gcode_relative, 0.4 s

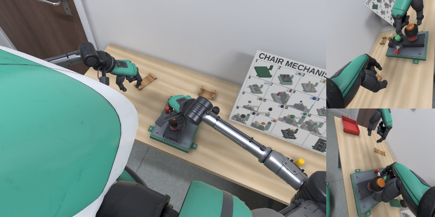R 407 -28 947, -1 1 -100, 72 70 0, 41, tips 15 8 125, 15 85 126, 6 43 74, -10 40 66, -21 39 60. L 456 178 962, 0 -1 -100, -71 70 0, 21, tips 15 -21 124, 15 -72 125, 6 -44 75, -10 -40 66, -21 -39 60. Base. Camera 9 -166 1664, 49 23 -84, 41 -91 -1

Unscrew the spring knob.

T1 G91 G1 X-0.5 Y-2.8 Z0.6 A0.0 B0.0 C-45.4 S41.0
T2 G91 G1 X0.0 Y0.0 Z0.0 A0.0 B0.0 C0.0 S21.6
